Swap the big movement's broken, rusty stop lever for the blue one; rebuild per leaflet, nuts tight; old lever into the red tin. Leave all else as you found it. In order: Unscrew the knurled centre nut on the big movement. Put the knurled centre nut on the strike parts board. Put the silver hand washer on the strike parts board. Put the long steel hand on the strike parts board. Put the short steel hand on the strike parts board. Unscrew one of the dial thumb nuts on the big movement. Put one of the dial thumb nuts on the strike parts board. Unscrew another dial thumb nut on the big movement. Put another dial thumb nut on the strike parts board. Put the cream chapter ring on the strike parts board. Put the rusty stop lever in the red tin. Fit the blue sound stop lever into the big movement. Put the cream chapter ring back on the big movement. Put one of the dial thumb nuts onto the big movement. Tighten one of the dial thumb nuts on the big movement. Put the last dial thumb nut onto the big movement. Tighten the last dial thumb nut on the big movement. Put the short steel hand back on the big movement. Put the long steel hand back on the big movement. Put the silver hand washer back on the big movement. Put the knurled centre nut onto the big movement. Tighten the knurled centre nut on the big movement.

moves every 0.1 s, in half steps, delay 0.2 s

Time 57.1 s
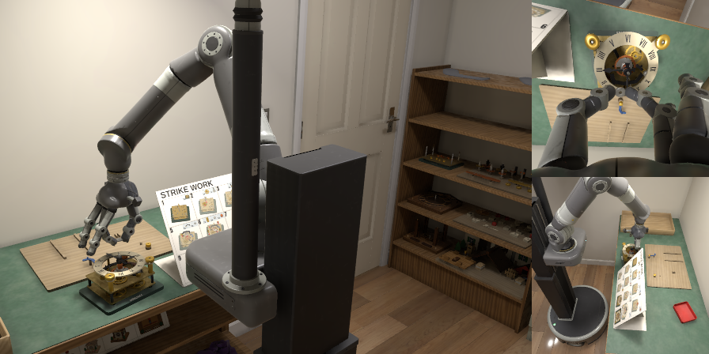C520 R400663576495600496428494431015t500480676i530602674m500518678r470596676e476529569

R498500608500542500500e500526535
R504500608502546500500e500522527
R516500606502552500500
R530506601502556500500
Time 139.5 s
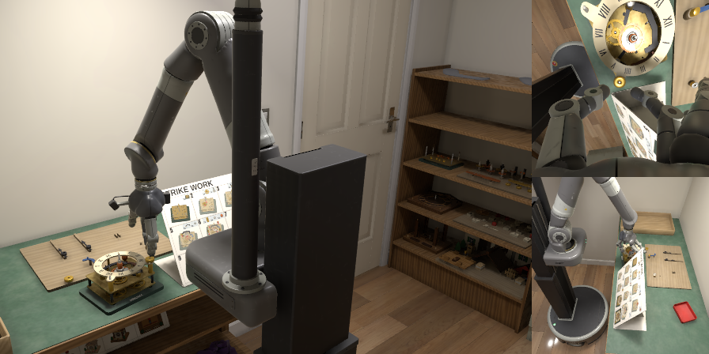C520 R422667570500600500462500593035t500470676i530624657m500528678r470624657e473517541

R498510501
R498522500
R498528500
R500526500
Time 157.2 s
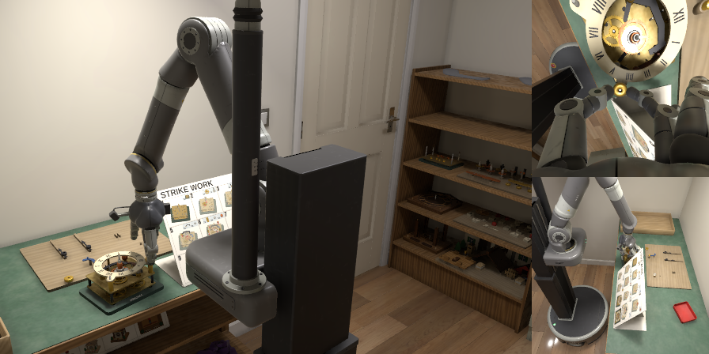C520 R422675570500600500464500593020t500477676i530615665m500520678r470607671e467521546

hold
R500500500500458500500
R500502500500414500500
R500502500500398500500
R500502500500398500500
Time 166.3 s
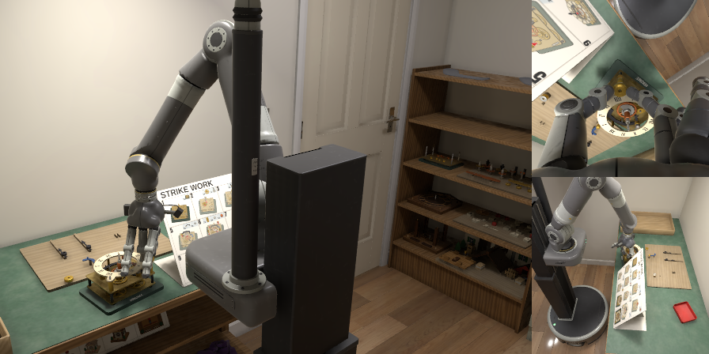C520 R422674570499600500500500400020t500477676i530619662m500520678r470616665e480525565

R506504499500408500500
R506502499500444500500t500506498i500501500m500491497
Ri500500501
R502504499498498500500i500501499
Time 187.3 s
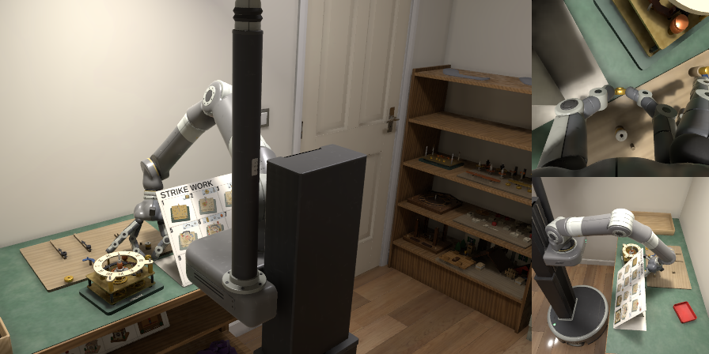C520 R411697610497590457402489484017t500478676i530618663m500519678r470618663e474568600

Ri500503497r500505497
Ri500502499r500505497
Ri500503498r500505497
Ri500505496r500502499
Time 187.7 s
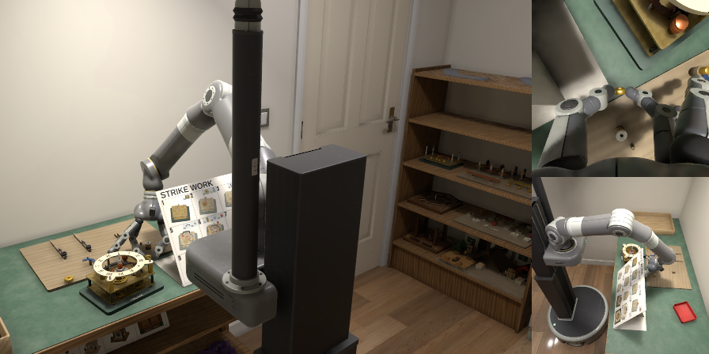C520 R411697610497590457402489484017t500478676i530614666m500519678r470611668e474568600

Ri500502498
hold
hold
hold
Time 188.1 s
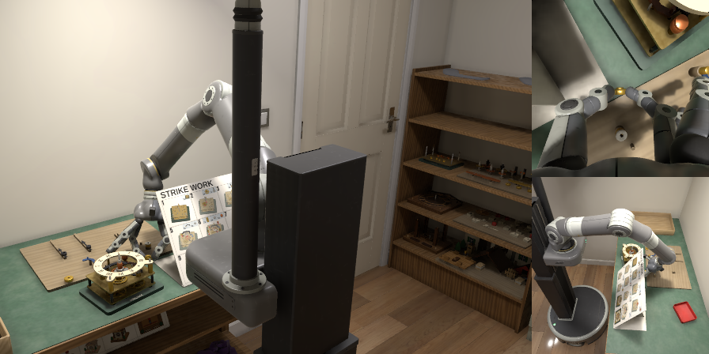C520 R411697610497590457402489484017t500478676i530618662m500519678r470616664e474568600

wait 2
R502498500
R500494500
R500488502
R497484503i500505496
R495482505m500497499
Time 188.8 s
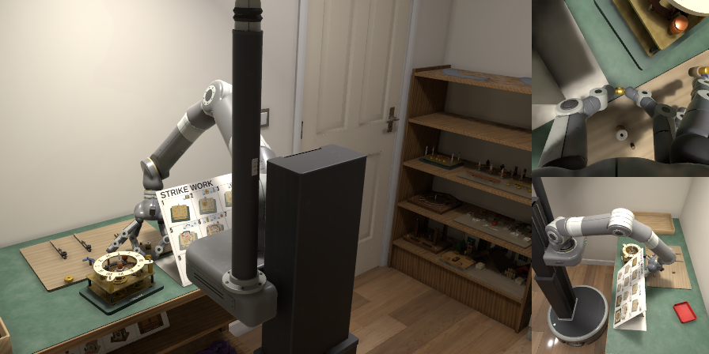C520 R411696611497590457402489484015t500478676i530618662m500517678r470616664e474567600

R494482507m500498499
R495488505i500504497
hold
hold
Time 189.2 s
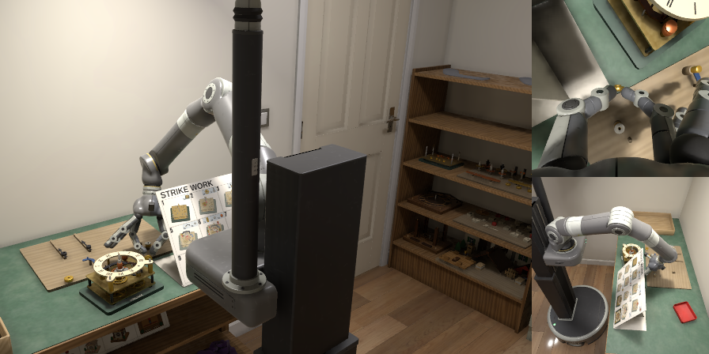C520 R410693612497590457402489484007t500482675i530623659m500511676r470616664e474565599

Ri500502498
R500498500503506497500t500494501i500501499m500512503r500505496
R498492500512526484500
R497486497521546472500r500505496
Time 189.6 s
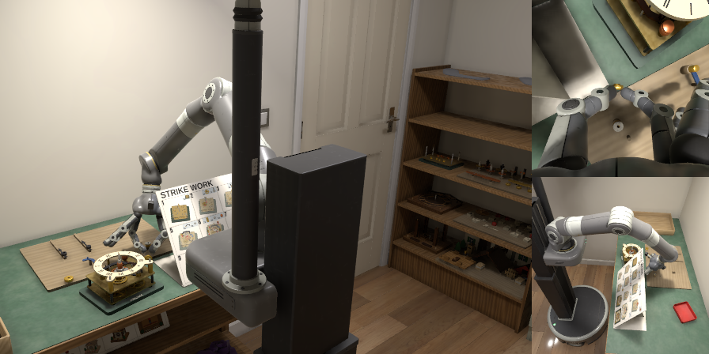C520 R410692612497590457402489484006t500482675i530624658m500511675r470616664e474565599

R495484495523554470500r500505495
R497486495525554473500t500498500r500504496
R500488498526554475500r500504496
R499488496528554478500r500503497
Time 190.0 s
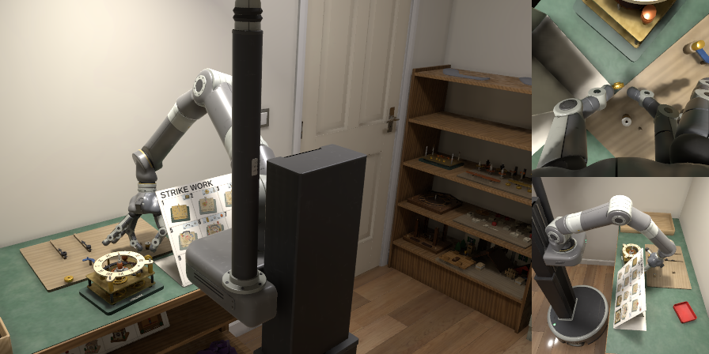C520 R409690612502595469401506514022t500476676i530623658m500522678r470621660e467557592

R497492493529554480500
R499496494529556482500
R501498494530556484500r500503497
R502500492532556487500r500503497
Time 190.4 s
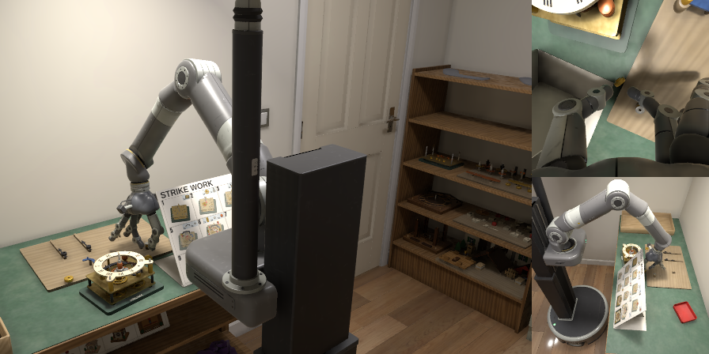C520 R409688611509599486418515555024t500475676i530623658m500522678r470620661e457548579

R500500490533554489500r500503497
R502504490535554492500r500507494
R502506490536554496500
R502504490531548497500r500508493
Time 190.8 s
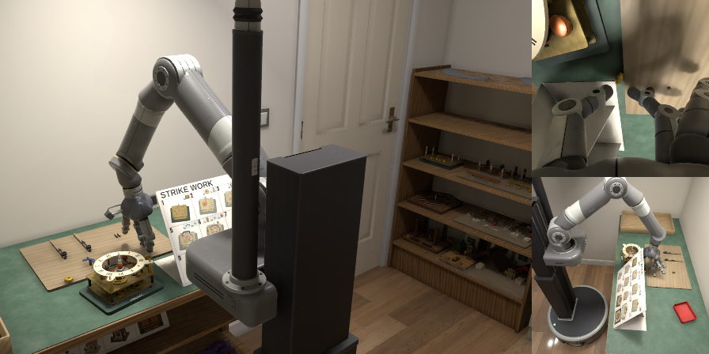C520 R410688610517598504451505587024t500475676i530623658m500522678r470618663e446545564

R501502494519526498500r500503497
hold
hold
hold
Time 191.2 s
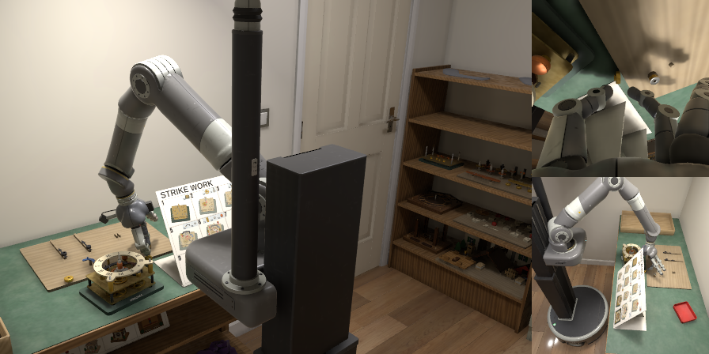C520 R410688609523596518482486597024t500475676i530623658m500522678r470625657e437545551

hold
hold
R502502499
hold
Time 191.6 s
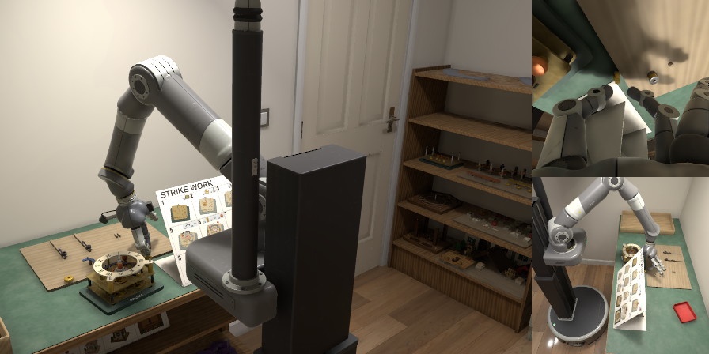C520 R410689609523596519482485597024t500475676i530623658m500522678r470625657e437545551

hold
R499512498500496500500
R499526498500494500500
R499530498
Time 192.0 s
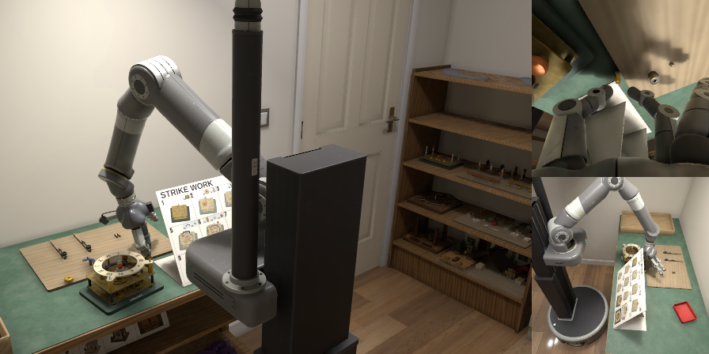C520 R411689609523596519482485597024t500475676i530623658m500522678r470625657e437545551

R500526500500498500500
R502520499
R500514500
R500508500
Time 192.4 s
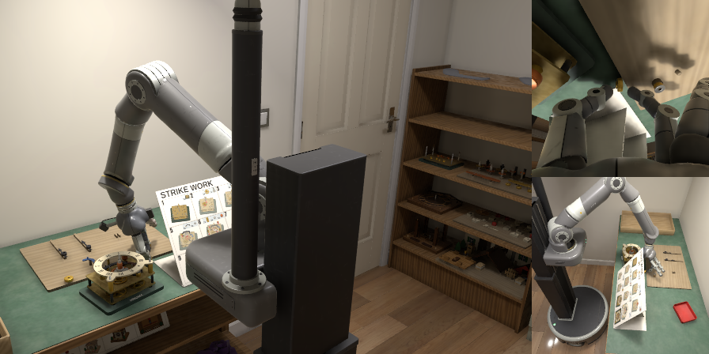C520 R410695608523595519479486597024t500475676i530623658m500522678r470625657e434549552

hold
R500500500
hold
hold
hold
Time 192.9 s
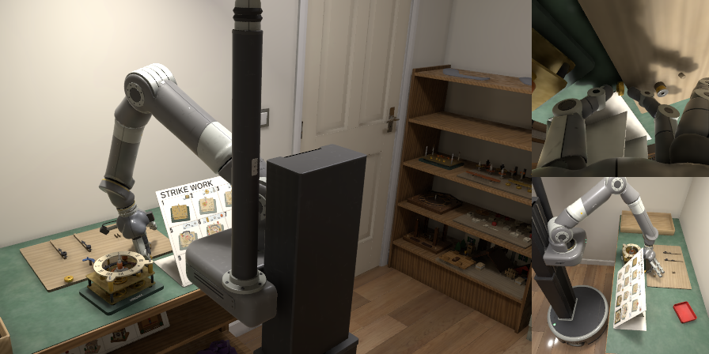C520 R410697608522596519479485597024t500475676i530623658m500522678r470625657e434550552

hold
R501498502
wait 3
Rt500505500m500495500
hold
Rm500494500
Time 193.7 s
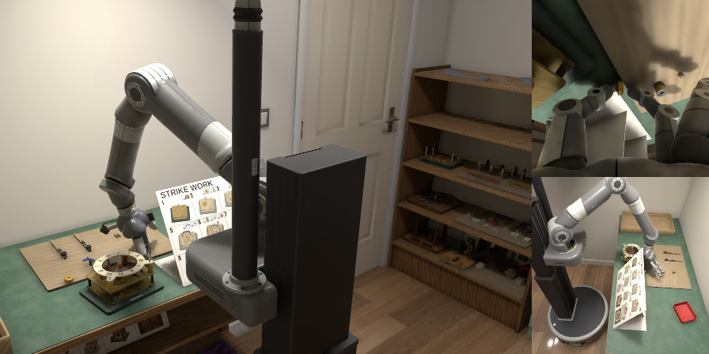C520 R410697609522596519479485597024t500475676i530623658m500522678r470625657e434550552

Rt500505500m500494500
Rt500505500m500494500
Rm500494500
Rt500501500m500498499
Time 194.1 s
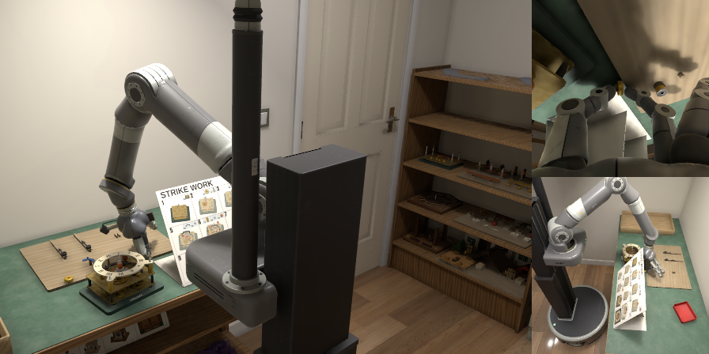C520 R410697609522596519479485597013t500480676i530623658m500516678r470625657e434550552

Rt500503499i500500499m500494497r500497502
Rt500506497i500496504m500490495r500493506
Ri500492507m500490496r500493506
Rt500507497i500492506r500492506
